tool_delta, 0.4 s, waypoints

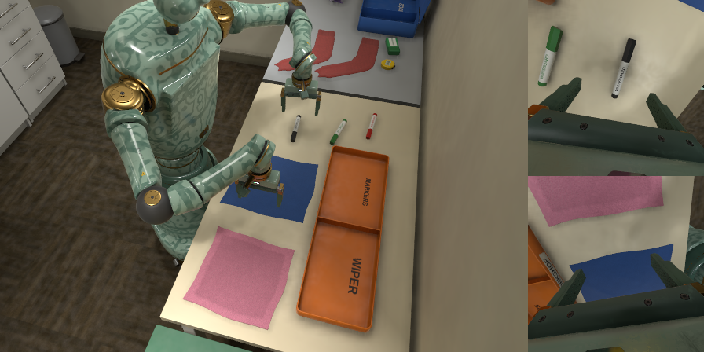R -24 982 696, -1 100 0, -96 -1 28, 110. L 121 1000 1104, 2 100 -3, -98 2 19, 110. Base. Camera 1091, -1 78 62, 100 1 0

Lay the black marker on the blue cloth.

R500500500 L497505499496497503500 B500500500
